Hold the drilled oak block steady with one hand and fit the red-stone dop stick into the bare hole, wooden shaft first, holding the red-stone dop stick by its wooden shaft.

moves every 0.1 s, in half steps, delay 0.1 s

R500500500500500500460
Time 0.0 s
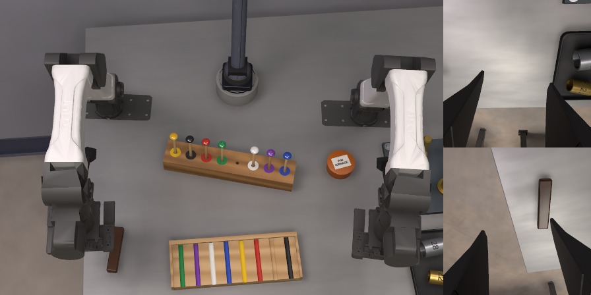C563 R437847385501600501600499497075 L584849381499600500600501498075

R508494505499502497460 L496496500498492503500
R525486513499506490460 L488490500493478507500
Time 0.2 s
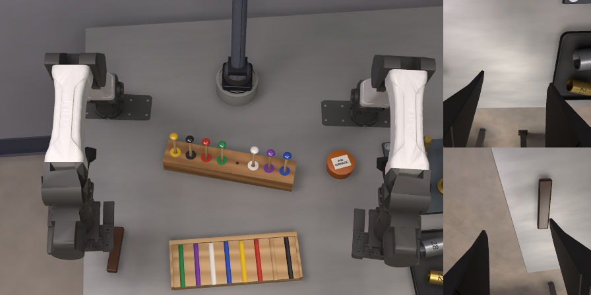C563 R437847385501600501600499497051 L584849381499600500600501498075

R542476524499512483467 L475484506490460512500
R559466535499520476500 L462480511488442519500
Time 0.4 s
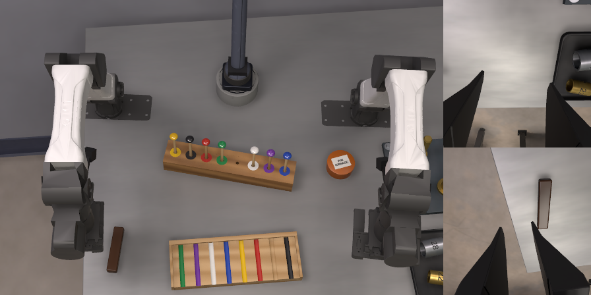C563 R438847386503600501600498496018 L583849381498600500600502502075

R581456549501526468500 L441474526487424525500
R602450562503532462500 L418470543488408530500
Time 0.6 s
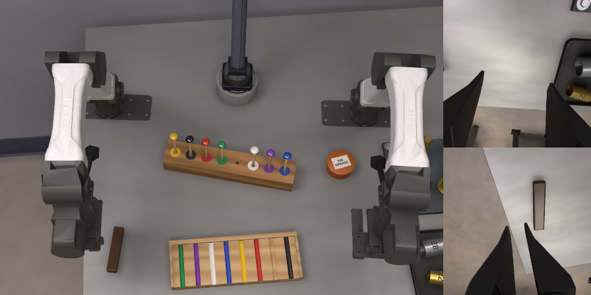C563 R441845388507600501599493492018 L581848383495600498599505513075

R620452571511532457500 L402474558492400535500
R633462582519532455500 L394480570500396538500
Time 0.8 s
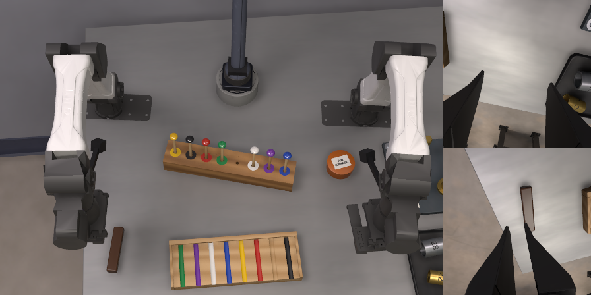C563 R447842391514599500598486487018 L577847387490599495595511530075

R639474588531530455500 L390490577506396539500
R640486589541528457500 L388498580512398541500
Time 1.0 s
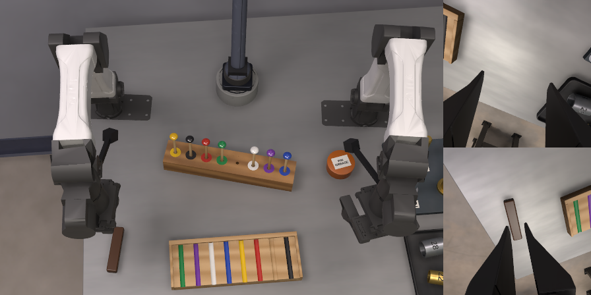C563 R455841396523597504596478481018 L571846394485599493586517549075

R639504590552528462500 L389506581518400540500
R638522589565528468500 L389512581522404540500
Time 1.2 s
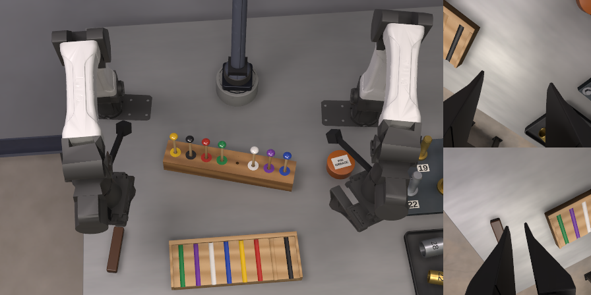C563 R463841401531594511593473475018 L565847400479598493573520565075

R632534591575528474500 L393516579528408539500
R625542586584528480500 L397522577534414536500
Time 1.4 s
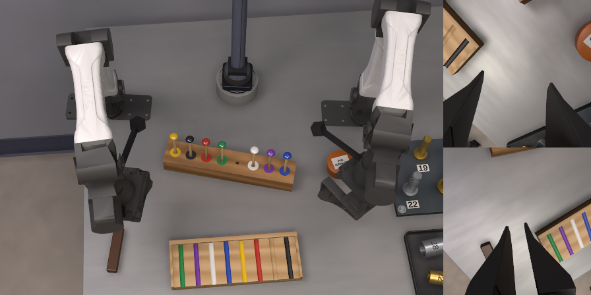C563 R471842407537590521590470468018 L558848407474596494559521578075

R612550581588528487500 L407526569536422532500
R596550573584526494500 L418528559538432526500
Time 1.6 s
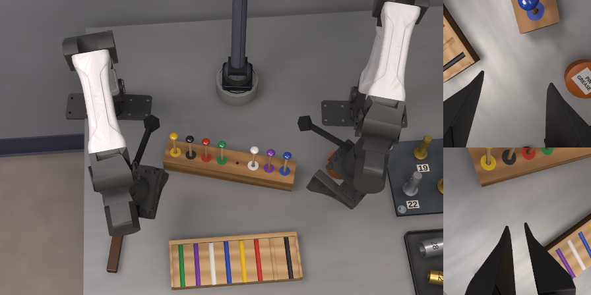C563 R479846412541584535587474459018 L553850413469595497545518587075

R576542563575524498500 L431528549535442522500
R558534554563520502500 L448526538530454516500
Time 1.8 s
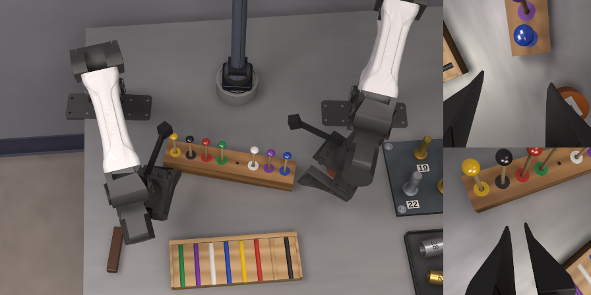C563 R484850417543577546586481452018 L548853418465594501533511594075

R543526541552516504500 L461520528525466513500
R527522532540512504500 L473516521518476509500
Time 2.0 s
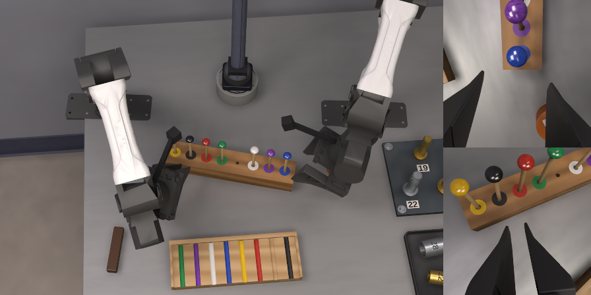C563 R487852419545572553584487447018 L546855421463593504525506597075

R518516523 L481510512
R513508517522506502500
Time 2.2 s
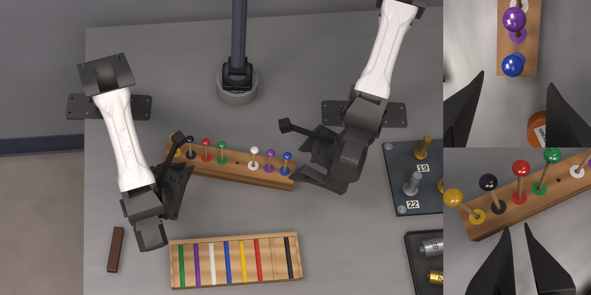C563 R488853421545569557583491445018 L544856422462592506521502598075

hold
R507502511513504501500
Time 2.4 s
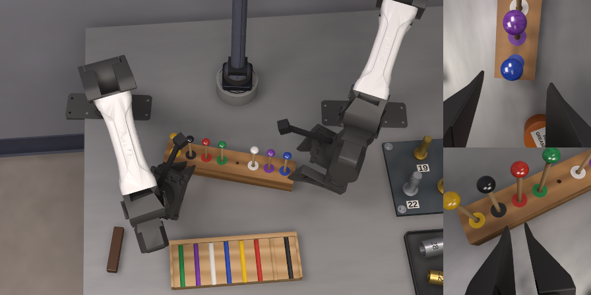C563 R488854421546568558583492444018 L544856422461592507519501598075

R507502511
hold
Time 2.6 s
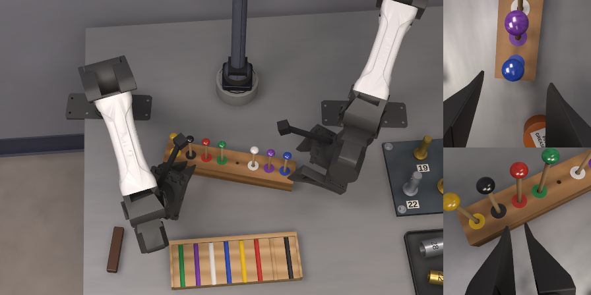C563 R489854421546567558582492444018 L544856422461592506519501598075

R511500509507504500500 L490510501504496505500
R520498506501508498500 L485526493508492505500
R530500512502512501500 L481548488514484504500
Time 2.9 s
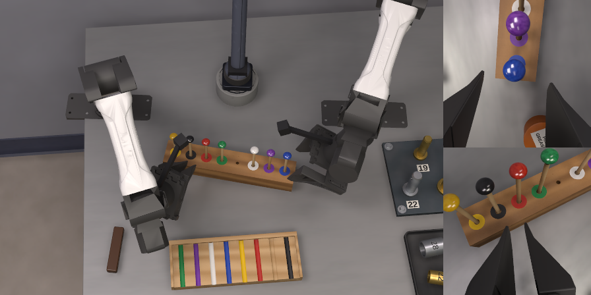C563 R489853421546567558582493443018 L544856422461592506518501598075

R541504521505518503500 L477568488518478505500
R547508530508520505500 L475580494521478504500
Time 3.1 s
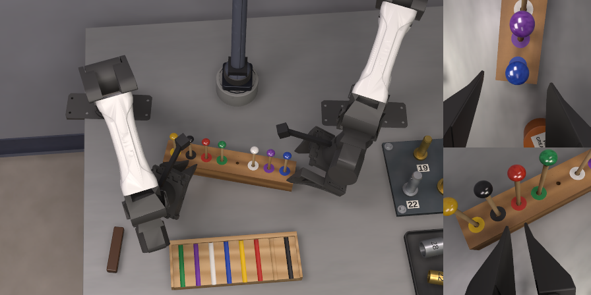C563 R490854422546566559581495442018 L543860421461592508515497599075

R551506539511520505500 L476578504519482503500
R548504540511518505500 L479566508515488502500
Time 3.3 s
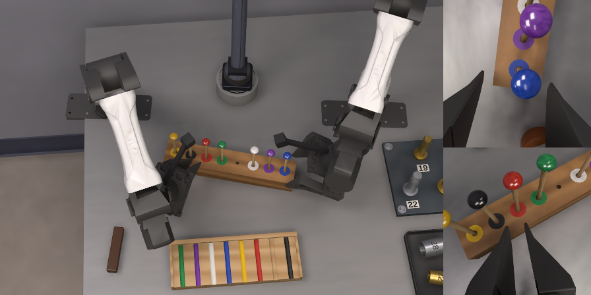C563 R493855425547566559579498439018 L542866422461591512511492599075

R544504539511514505500 L485550509512492500493
R536502537 L489534507
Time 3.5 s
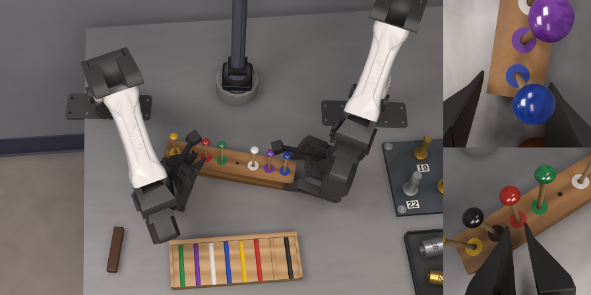C563 R495856428547565560578502437018 L541870422461591514509488599068

R530498531504508500500 L492520505504496500460
R522494526501504498500 L492512505503498502460
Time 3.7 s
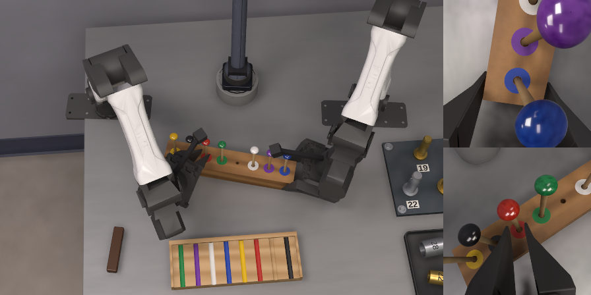C563 R497857431547564561577505436018 L541871422461591514508488599056

R516492520 L496510507504498500490
R513492513 L496510507504500500490
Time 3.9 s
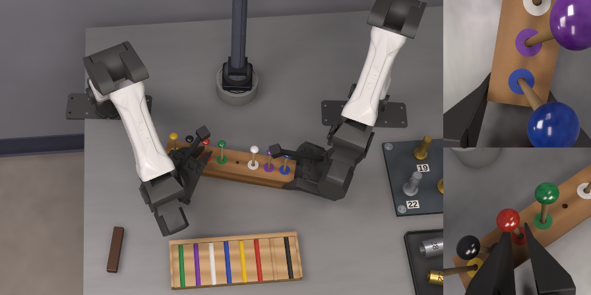C563 R498857432547564561577506436018 L541871422461591514508488599056

L496510507504500500490
hold
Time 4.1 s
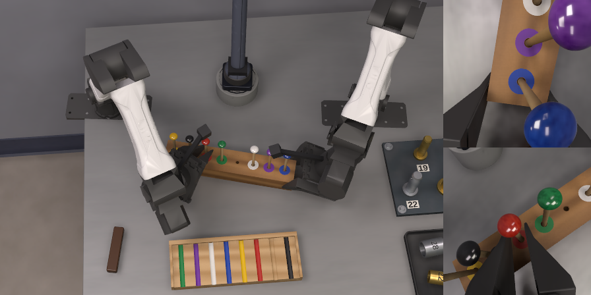C563 R498857433547564561577506436018 L541871422461591514508488599056

R507490504498502496482
R507490504
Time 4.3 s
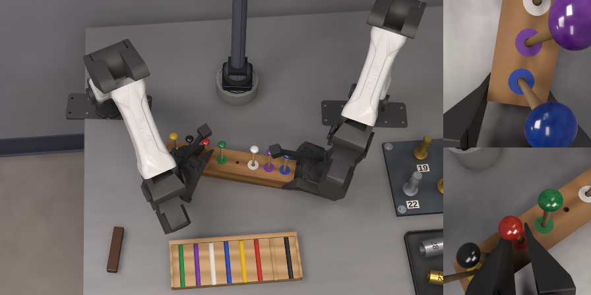C563 R498857433547564561576505436007 L541871422461591514508488599056

hold
hold
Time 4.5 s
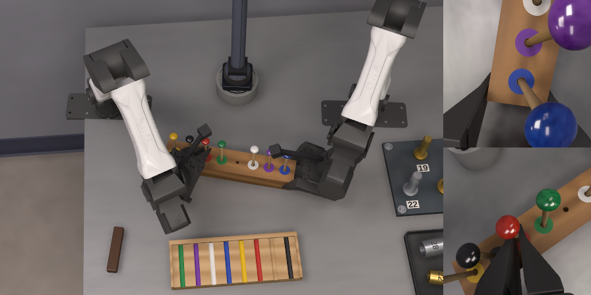C563 R498857433547564561576505436005 L541871422461591514508488599056

hold
hold
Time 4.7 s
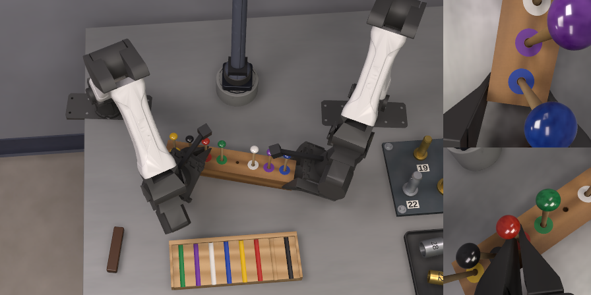C563 R498857433547564561576505436005 L541871422461591514508488599056

hold
hold
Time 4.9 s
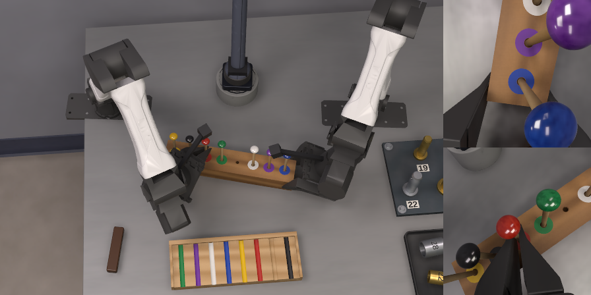C563 R498857433547564561576505436005 L541871422461591514508488599056

R503492499502502497500 L498508503502500501500
R502488494505502496500 L500508500500500500500
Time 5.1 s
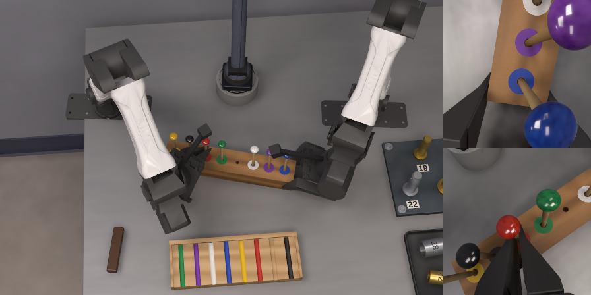C563 R498857433547564561576505436005 L541871422461591514508488599056

R502474494502504497500
R500458496500504496500
R501442498
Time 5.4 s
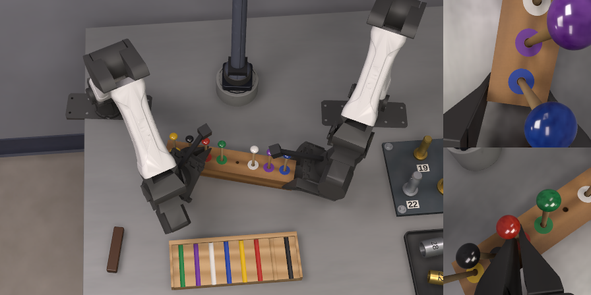C563 R498857433547564561576505435005 L541871422461591514508488599056

R502430501
R502422501
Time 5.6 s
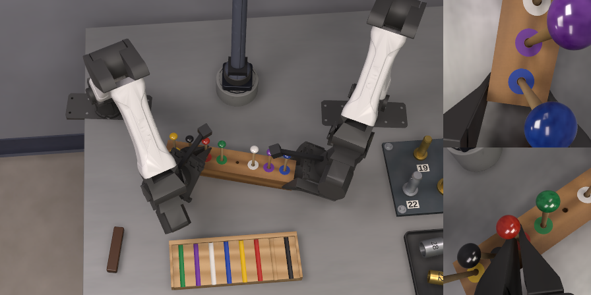C563 R498856432547564561576506435005 L541871422461591514508488599056

R503422499
R502432497499502494500
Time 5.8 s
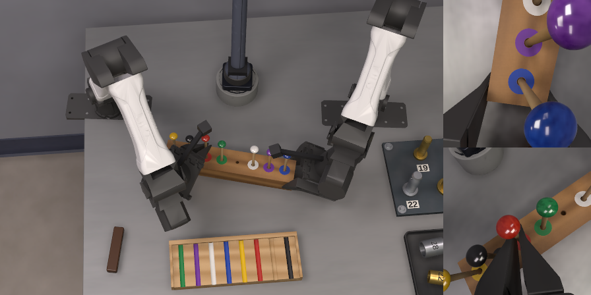C563 R498852432548564560576505435005 L541871422461591514508488599056

R504446493496502495500
R504458493
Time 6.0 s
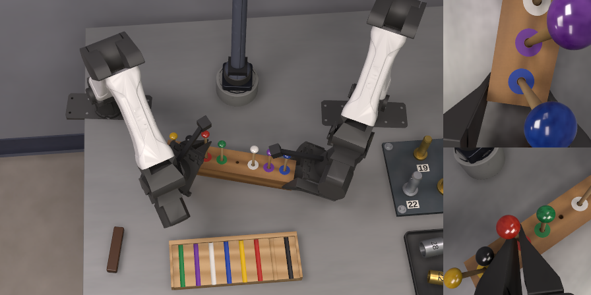C563 R498848432548564560576505435005 L541871422461591514508488599056

hold
hold
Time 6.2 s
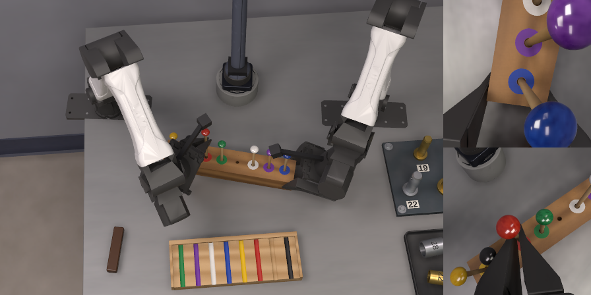C563 R498847432548564560576505435005 L541871422461591514508488599056

hold
R491488492499498497500
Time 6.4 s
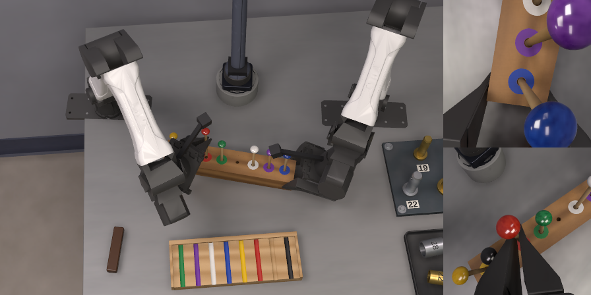C563 R498846432548564560576505435005 L541871422461591514508488599056

R481496485499496497500
R477490462495498490500
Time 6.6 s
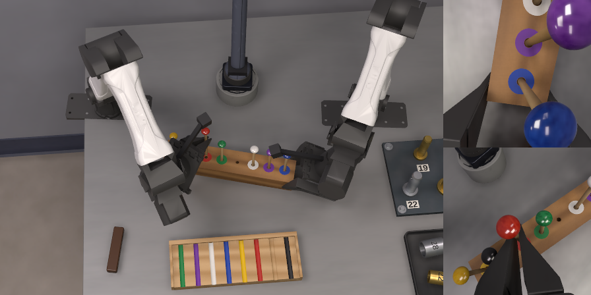C563 R498846432548564560576504435005 L541871422461591514508488599056

R482484439492504483500
R511486431
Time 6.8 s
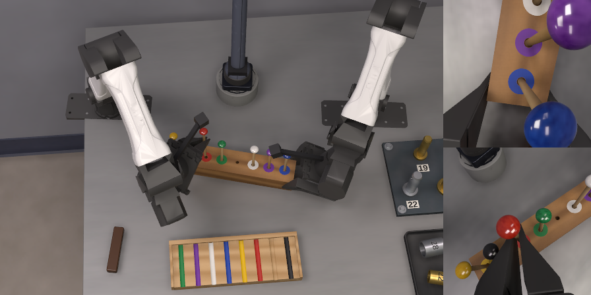C563 R496845429550564559576502435005 L541871422461591514508488599056

R545488436499502490500
R579494458506500499500
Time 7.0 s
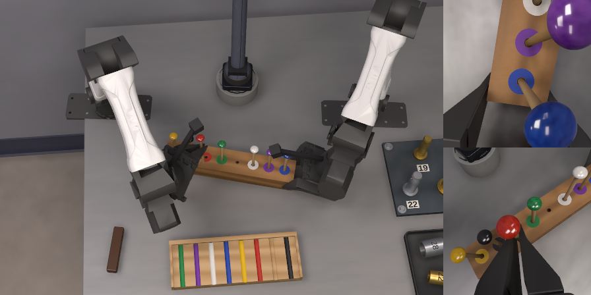C563 R497844424552564557575498434005 L541871422461591514508488599056

R598498479513498506500
R601498512514496509500
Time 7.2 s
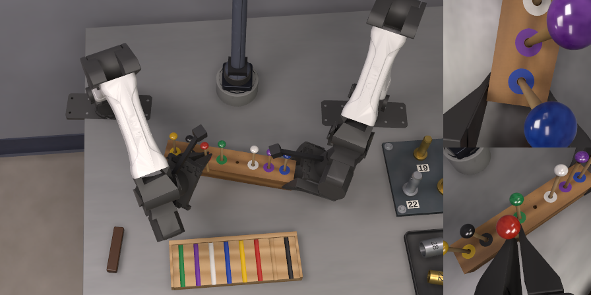C563 R502844421551564557576497435005 L541871422461591514508488599056

R590494538509496508500
R565494546507498504500
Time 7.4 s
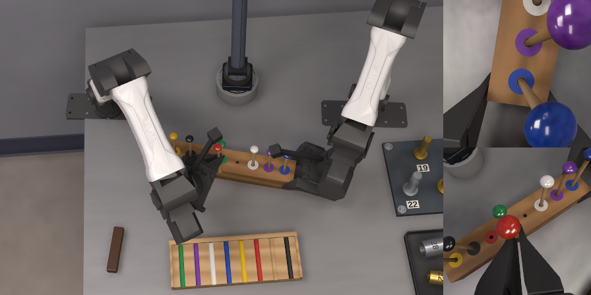C563 R508844423548564560578500437005 L541871422461591514508488599056

R544498542505500503500
R530514531507500504500
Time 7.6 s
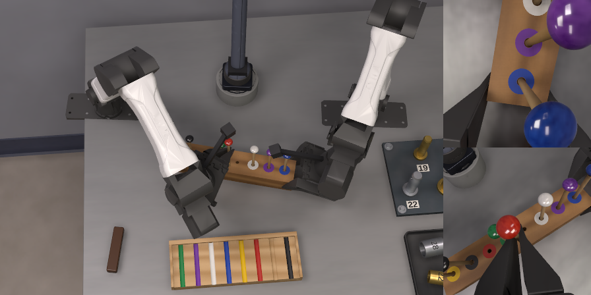C563 R512844427546564562579502439005 L541871422461591514508488599056

R520530524510498506500
R514530516508498505500
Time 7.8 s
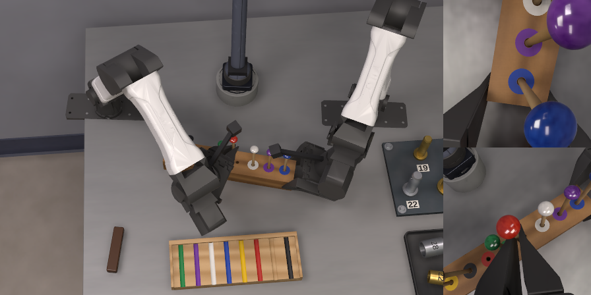C563 R513846428545563563579504439005 L541871422461591514508488599056

R511528512508498505500
R509526508
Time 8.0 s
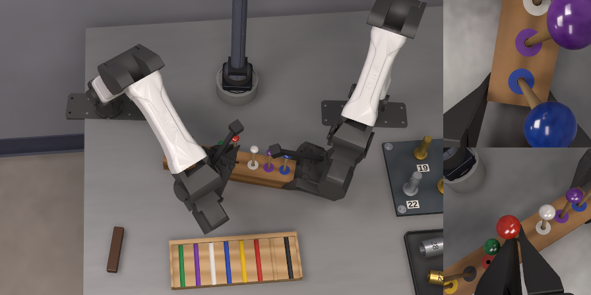C563 R513846429544564563580505440005 L541871422461591514508488599056

hold
hold
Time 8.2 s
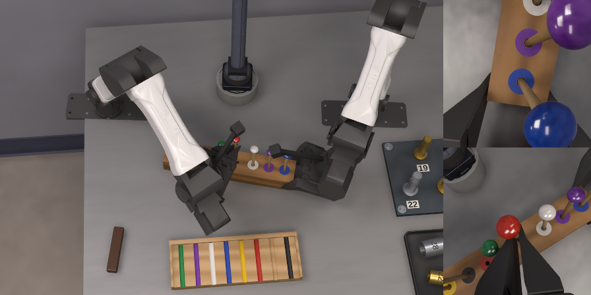C563 R514848429544563564580506440005 L541871422461591514508488599056

hold
R508514505503498499500
R512516507501498498500
R514518509501496498500
